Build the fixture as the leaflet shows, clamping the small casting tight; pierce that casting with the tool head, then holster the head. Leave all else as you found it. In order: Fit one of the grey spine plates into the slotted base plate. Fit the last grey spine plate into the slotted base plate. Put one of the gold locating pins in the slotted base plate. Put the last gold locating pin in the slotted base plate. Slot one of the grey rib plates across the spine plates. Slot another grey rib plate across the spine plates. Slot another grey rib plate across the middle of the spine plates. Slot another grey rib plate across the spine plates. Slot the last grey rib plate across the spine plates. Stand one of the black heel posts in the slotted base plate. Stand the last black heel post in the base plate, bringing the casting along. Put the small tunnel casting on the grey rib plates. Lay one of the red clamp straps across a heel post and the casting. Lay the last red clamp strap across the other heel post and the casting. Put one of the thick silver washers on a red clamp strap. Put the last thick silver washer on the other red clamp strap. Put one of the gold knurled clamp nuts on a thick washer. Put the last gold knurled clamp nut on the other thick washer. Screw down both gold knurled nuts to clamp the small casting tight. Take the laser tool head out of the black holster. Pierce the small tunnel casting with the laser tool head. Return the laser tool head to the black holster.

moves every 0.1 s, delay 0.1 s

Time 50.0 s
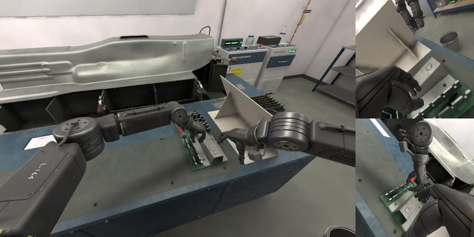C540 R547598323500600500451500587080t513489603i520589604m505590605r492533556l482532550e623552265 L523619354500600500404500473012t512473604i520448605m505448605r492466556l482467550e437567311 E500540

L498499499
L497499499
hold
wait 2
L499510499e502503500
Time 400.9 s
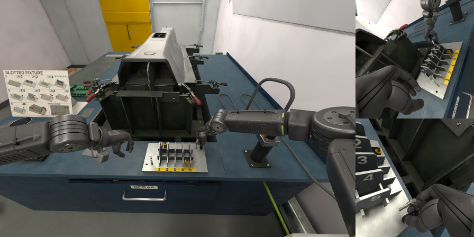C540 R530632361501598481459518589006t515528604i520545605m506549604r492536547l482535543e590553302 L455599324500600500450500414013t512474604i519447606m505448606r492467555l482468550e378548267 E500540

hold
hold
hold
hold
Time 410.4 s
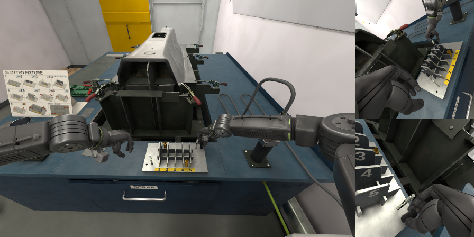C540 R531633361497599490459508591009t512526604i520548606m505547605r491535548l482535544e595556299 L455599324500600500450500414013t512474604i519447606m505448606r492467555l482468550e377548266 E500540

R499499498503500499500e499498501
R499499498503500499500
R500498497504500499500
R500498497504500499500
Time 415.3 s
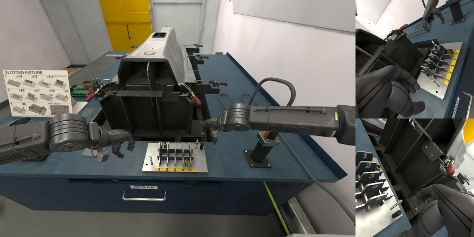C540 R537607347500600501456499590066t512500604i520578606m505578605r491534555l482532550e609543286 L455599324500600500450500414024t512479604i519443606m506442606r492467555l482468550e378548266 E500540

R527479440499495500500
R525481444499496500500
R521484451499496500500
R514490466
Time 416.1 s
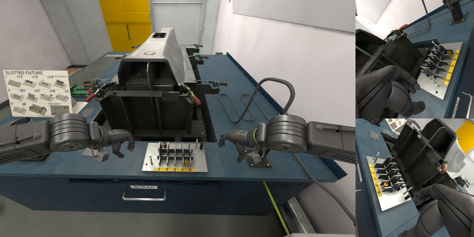C540 R547599324500600501451500587066t512500604i520578606m505578605r491534555l482532550e623545265 L455599324500600500450500414024t512479604i519443606m506442606r492467555l482468550e378548267 E500540

hold
B500501500
B499504499
B498509499
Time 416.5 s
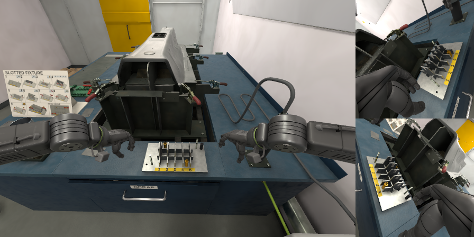C540 R547599324500600500451500587066t512500604i520578606m505578605r491534555l482532550e623545265 L455599324500600500450500414024t512479604i519443606m506442606r492467555l482468550e377548267 E500540

R499499499 B496514498
B495518497
B494523497
B493527496
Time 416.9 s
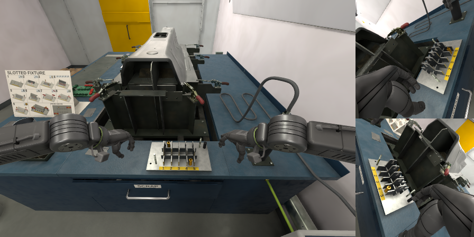C540 R547599324500600500451500587066t512500604i520578606m505578605r491534555l482532550e623545265 L455599324500600500450500414024t512479604i519442606m506442606r492467555l482468550e377548267 E500540

B492532495
B491536495
B489540494
B488544494
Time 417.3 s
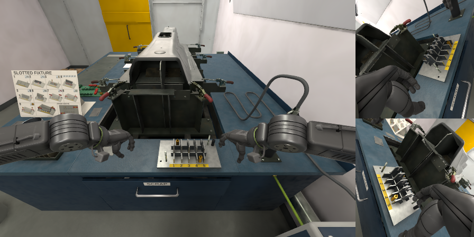C540 R547599324500600500451500587066t512500604i520578606m505578605r491534555l482532550e623545265 L455599324500600500450500414024t512479604i519442606m506442606r492467555l482468550e377548267 E500540

B488548493
B487551492
B486554492
B485557492
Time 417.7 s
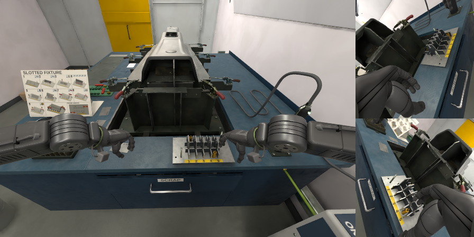C540 R547599324500600500451500587066t512500604i520578606m505578605r491534555l482532550e623545265 L455599324500600500450500414024t512479604i519442606m506442606r492467555l482468550e377548267 E500540

B484560491
B484563491
B484566491
B483568490
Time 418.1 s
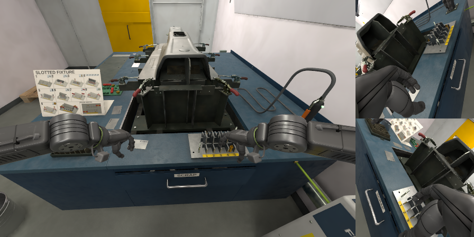C540 R547599324500600500451500587066t512500604i520578606m505578605r491534555l482532550e623545265 L455599324500600500450500414024t512479604i519442606m506442606r492467555l482468550e377548267 E500540

B482569489
B482570490
B482571490
B481573489
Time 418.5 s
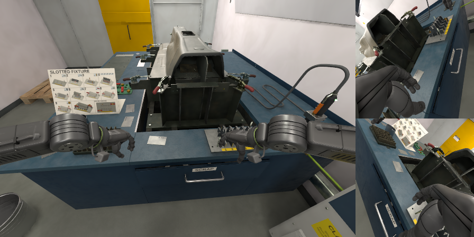C540 R547599324500600500451500587066t512500604i520578606m505578605r491534555l482532550e623545265 L455599324500600500450500414024t512479604i519442606m506442606r492467555l482468550e377548267 E500540

B481574489
B481573489
B481573489
B481573489
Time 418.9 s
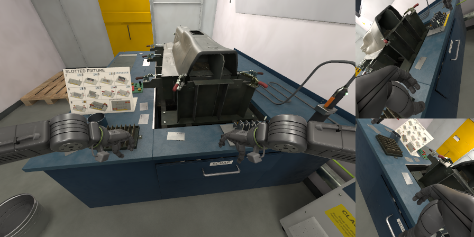C540 R547599324500600500451500587066t512500604i520578606m505578605r491534555l482532550e623545265 L455599324500600500450500414024t512479604i519442606m506442606r492467555l482468550e378548267 E500540

B482573490
B482571490
B482570490
B482569490
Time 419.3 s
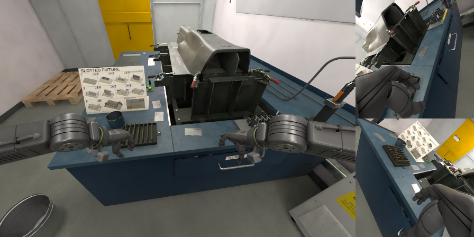C540 R547599324500600500451500587066t512500604i520578606m505578605r491534555l482532550e623545265 L455599324500600500450500414024t512479604i519442606m506442606r492467555l482468550e378548267 E500540

B483567490
B484565490
B484562491
B485559491
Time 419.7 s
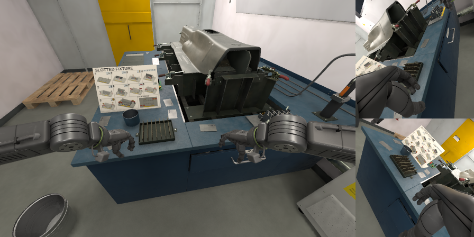C540 R547599324500600500451500587066t512500604i520578606m505578605r491534555l482532550e623545265 L455599324500600500450500414024t512479604i519442606m506442606r492467555l482468550e378548267 E500540

B485557492
B486554492
B487550493
B488546493
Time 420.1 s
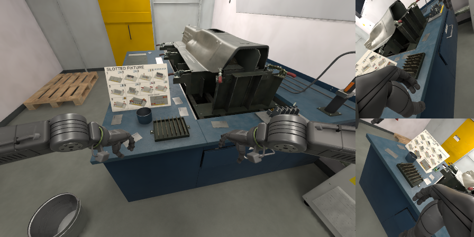C540 R547599324500600500451500587066t512500604i520578606m505578605r491534555l482532550e624545265 L455599325500600500450500414024t512479604i519443606m506442606r492467555l482468550e378548267 E500540

B489543494
B490539494
B491535495
B492530495
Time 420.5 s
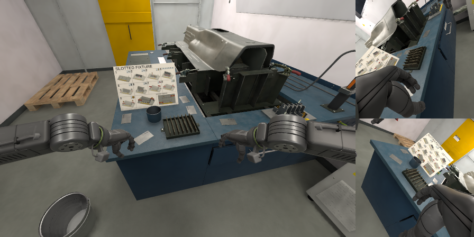C540 R547599324500600500451500587066t512500604i520578606m505578605r491534555l482532550e623545265 L455599324500600500450500414024t512479604i519442606m506442606r492467555l482468550e378548267 E500540

B493526496
R502500499 B494522497
B496517498
B497512498
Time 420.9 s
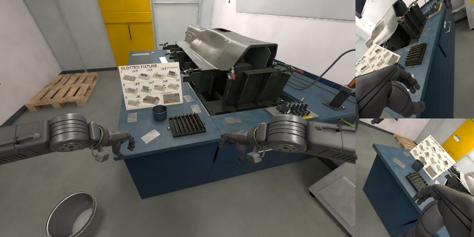C540 R547599324500600500451500587066t512500604i520578606m505578605r491534555l482532550e624545265 L455599325500600500450500414024t512479604i519443606m506442606r492467555l482468550e378548267 E500540

B498508499
hold
B499503499
B498506499
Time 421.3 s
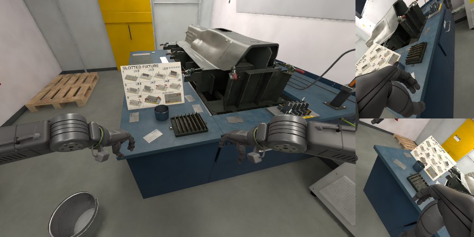C540 R547599324500600500451500587066t512500604i520578606m505578605r491534555l482532550e623545265 L455599324500600500450500414024t512479604i519442606m506442606r492467555l482468550e377548267 E500540

B497511498
B496515497
B495520497
B494525496
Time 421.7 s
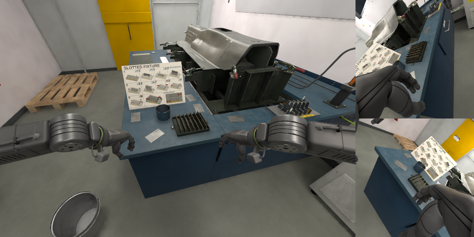C540 R547599324500600500451500587066t512500604i520578606m505578605r491534555l482532550e623545265 L455599324500600500450500414024t512479604i519442606m506442606r492467555l482468550e377548267 E500540

B493530495
B491534494
B490538494
B489542493
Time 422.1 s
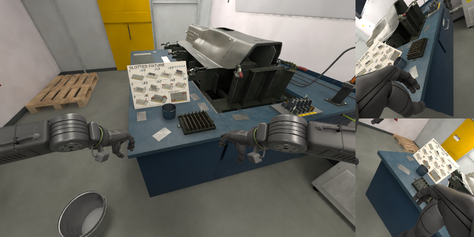C540 R547599324500600500451500587066t512500604i520578606m505578605r491534555l482532550e623545265 L455599324500600500450500414024t512479604i519442606m506442606r492467555l482468550e377548267 E500540

B489545493
B488549492
B487553491
B486556490
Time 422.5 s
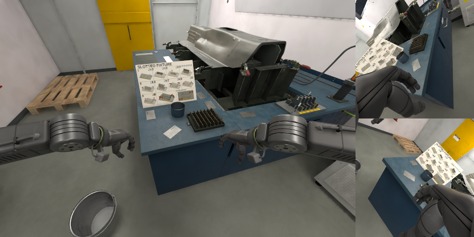C540 R547599324500600500451500587066t512500604i520578606m505578605r491534555l482532550e623545265 L455599324500600500450500414024t512479604i519442606m506442606r492467555l482468550e377548267 E500540

B485559490
B484562490
B484564490
B484566489
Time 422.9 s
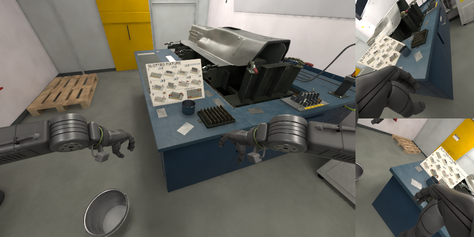C540 R547599324500600500451500587066t512500604i520578606m505578605r491534555l482532550e623545265 L455599324500600500450500414024t512479604i519442606m506442606r492467555l482468550e377548267 E500540

B483568489
B483570489
B482571488
B482572488
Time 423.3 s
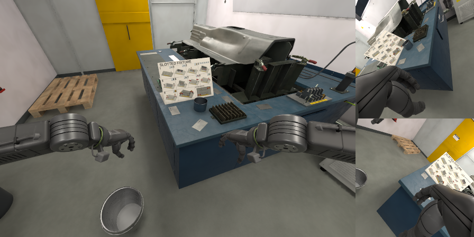C540 R547599324500600500451500587066t512500604i520578606m505578605r491534555l482532550e623545265 L455599324500600500450500414024t512479604i519442606m506442606r492467555l482468550e377548267 E500540

B482573488
B482574488
B482574488
B482573488
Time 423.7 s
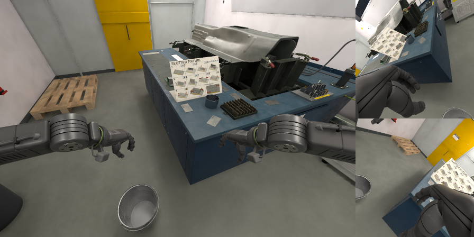C540 R547599324500600500451500587066t512500604i520578606m505578605r491534555l482532550e623545265 L455599324500600500450500414024t512479604i519442606m506442606r492467555l482468550e378548267 E500540

B482573488
B482572488
B482571488
B483570488
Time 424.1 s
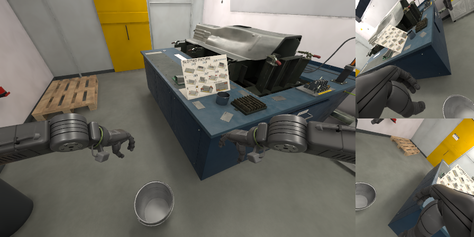C540 R547599324500600500451500587066t512500604i520578606m505578605r491534555l482532550e623545265 L455599324500600500450500414024t512479604i519442606m506442606r492467555l482468550e378548267 E500540

B483568488
B484566489
B484564490
B484562490
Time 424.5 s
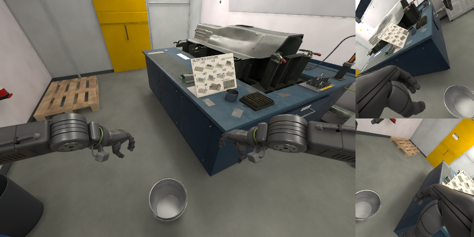C540 R547599324500600500451500587066t512500604i520578606m505578605r491534555l482532550e623545265 L455599324500600500450500414024t512479604i519442606m506442606r492467555l482468550e378548267 E500540

B485559490
B486556491
B487553491
B488549492
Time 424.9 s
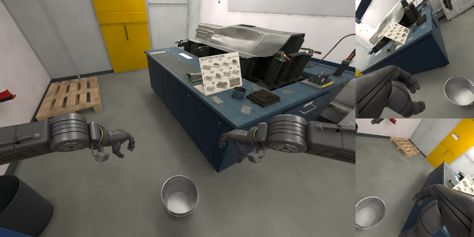C540 R547599324500600500451500587066t512500604i520578606m505578605r491534555l482532550e623545265 L455599325500600500450500414024t512479604i519442606m506442606r492467555l482468550e378548267 E500540

B489546492
B489542493
B490538494
B491534495
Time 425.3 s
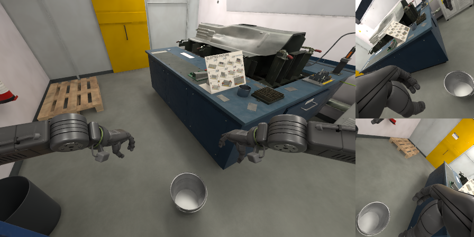C540 R547599324500600500451500587066t512500604i520578606m505578605r491534555l482532550e624545265 L455599324500600500450500414024t512479604i519442606m506442606r492467555l482468550e378548267 E500540

B493529495
B494525495
B495521496
B496516497
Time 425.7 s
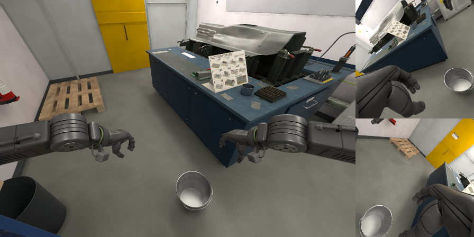C540 R547599324500600500451500587066t512500604i520578606m505578605r491534555l482532550e623545265 L455599324500600500450500414024t512479604i519442606m506442606r492467555l482468550e378548267 E500540

B497511499
B498507499
hold
hold
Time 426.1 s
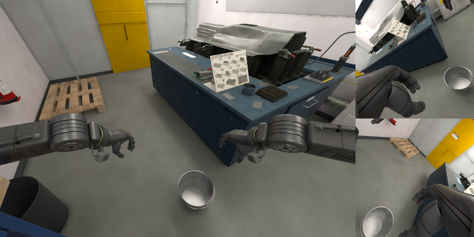C540 R547599324500600500451500587066t512500604i520578606m505578605r491534555l482532550e623545265 L455599324500600500450500414024t512479604i519442606m506442606r492467555l482468550e378548267 E500540

hold
B501502499
B504505498
B508509496
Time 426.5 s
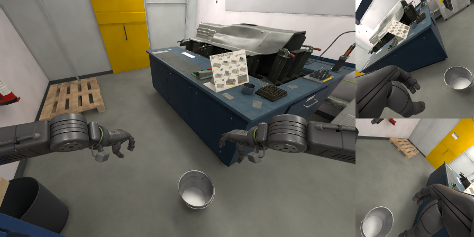C540 R547599324500600500451500587066t512500604i520578606m505578605r491534555l482532550e622545265 L455598325500600500450500414024t512479604i519442606m506442606r492467555l482468550e377548267 E500540

B513513494
B517517491
B520521489
B524525488
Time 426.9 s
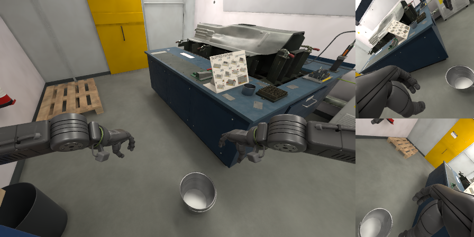C540 R547599324500600500451500587066t512500604i520578606m505578605r491534555l482532550e623545265 L455599325500600500450500414024t512479604i519442606m506442606r492467555l482468550e377548267 E500540

B528529486
B531532484
B534535483
B537539482
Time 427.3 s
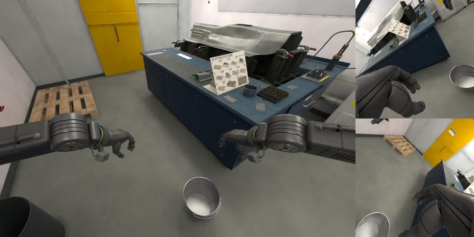C540 R547599324500600500451500587066t512500604i520578606m505578605r491534555l482532550e623545265 L455599325500600500450500414024t512479604i519442606m506442606r492467555l482468550e377548267 E500540

B540542480
B543544478
B545546477
B547548476
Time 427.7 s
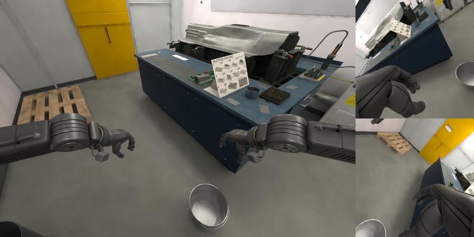C540 R547599324500600500451500587066t512500604i520578606m505578605r491534555l482532550e623545265 L455599325500600500450500414024t512479604i519442606m506442606r492467555l482468550e378548267 E500540

B549549476
B550551475
B551552474
B552553474
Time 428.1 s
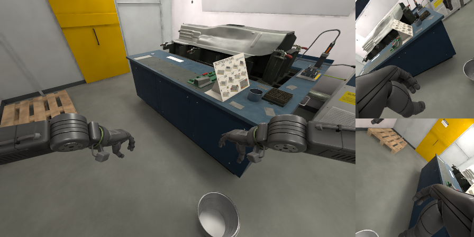C540 R547599324500600500451500587066t512500604i520578606m505578605r491534555l482532550e623545265 L455599325500600500450500414024t512479604i519442606m506442606r492467555l482468550e377548267 E500540

B552553474
B552553473
B552553473
B552553474
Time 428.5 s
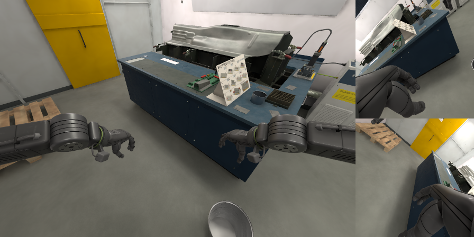C540 R547599324500600500451500587066t512500604i520578606m505578605r491534555l482532550e623545265 L455599324500600500450500414024t512479604i519442606m506442606r492467555l482468550e378548267 E500540

B551552475
B549550476
B547548476
B546547477
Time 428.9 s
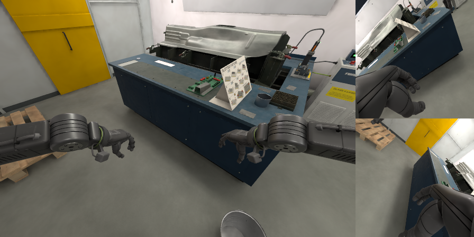C540 R547599324500600500451500587066t512500604i520578606m505578605r491534555l482532550e624545264 L455599324500600500450500414024t512479604i519442606m506442606r492467555l482468550e378548267 E500540

B544545478
B541542479
B539540480
B536537482
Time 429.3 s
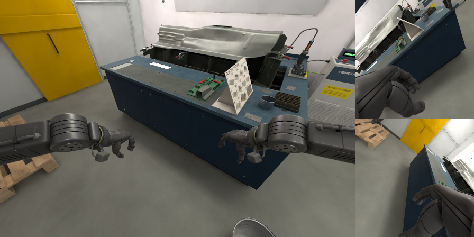C540 R547599324500600500451500587066t512500604i520578606m505578605r491534555l482532550e623545264 L455599324500600500450500414024t512479604i519442606m506442606r492467555l482468550e378548267 E500540

B532533484
B529530485
B526527487
B522523489
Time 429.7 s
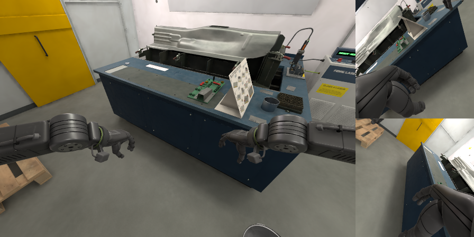C540 R547599324500600500451500587066t512500604i520578606m505578605r491534555l482532550e623545264 L455599324500600500450500414024t512479604i519442606m506442606r492467555l482468550e378548267 E500540

B518519491
B514515492
B510511495
B506506497
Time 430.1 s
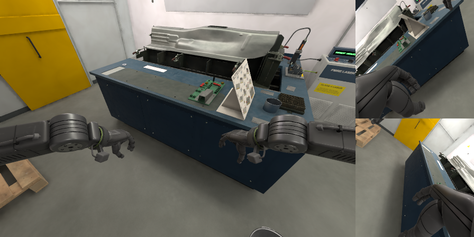C540 R547599323500600500451500587066t512500604i520578606m505578605r491534555l482532550e624545264 L455599324500600500450500414024t512479604i519442606m506442606r492467555l482468550e378548266 E500540

B503503499
B503503498
B505506497
B509510495
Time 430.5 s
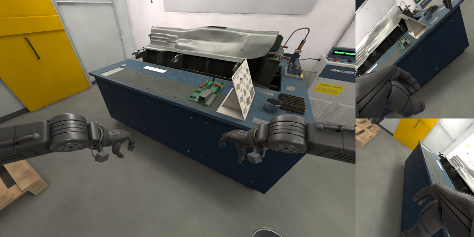C540 R547599324500600500451500587066t512500604i520578606m505578605r491534555l482532550e622545265 L455598325500600500450500414024t512479604i519442606m506442606r492467555l482468550e377548267 E500540

B514514492
B519519490
B522523488
B526526486
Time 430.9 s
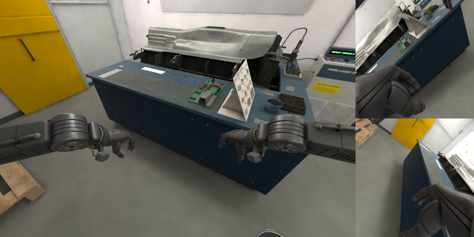C540 R547599324500600500451500587066t512500604i520578606m505578605r491534555l482532550e623545265 L455599325500600500450500414024t512479604i519442606m506442606r492467555l482468550e377548267 E500540

B529530484
B532533483
B536536481
B539539480
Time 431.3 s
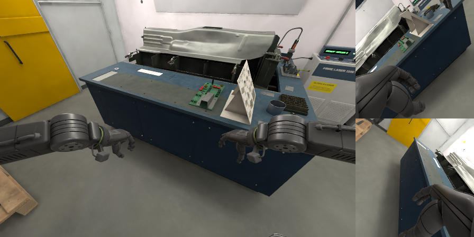C540 R547599324500600500451500587066t512500604i520578606m505578605r491534555l482532550e623545265 L455599325500600500450500414024t512479604i519442606m506442606r492467555l482468550e377548268 E500540

B542543478
B544545476
B546546475
B548548475
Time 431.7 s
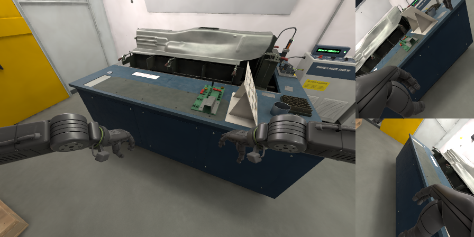C540 R547599324500600500451500587066t512500604i520578606m505578605r491534555l482532550e623545265 L455599325500600500450500414024t512479604i519442606m506442606r492467555l482468550e378548267 E500540

B550550474
B551551473
B552552472
B552553472
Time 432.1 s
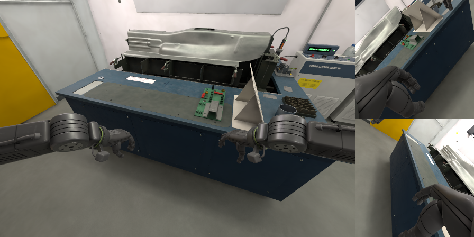C540 R547599324500600500451500587066t512500604i520578606m505578605r491534555l482532550e623545265 L455599325500600500450500414024t512479604i519442606m506442606r492467555l482468550e378548267 E500540

B552553472
B553553472
B553552472
B552551473
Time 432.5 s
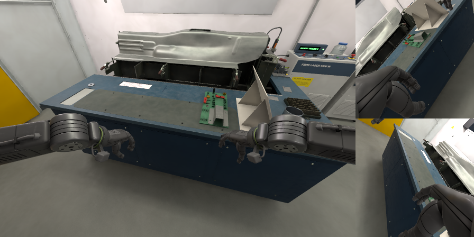C540 R547599324500600500451500587066t512500604i520578606m505578605r491534555l482532550e623545265 L455599325500600500450500414024t512479604i519442606m506442606r492467555l482468550e378548267 E500540

B550550474
B549550474
B547548474
B546546476
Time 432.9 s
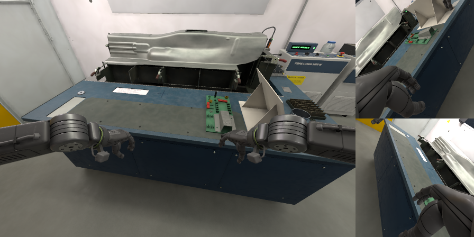C540 R547599324500600500451500587066t512500604i520578606m505578605r491534555l482532550e623545265 L455599324500600500450500414024t512479604i519442606m506442606r492467555l482468550e378548267 E500540

B543543477
B540541478
B538538480
B535535482
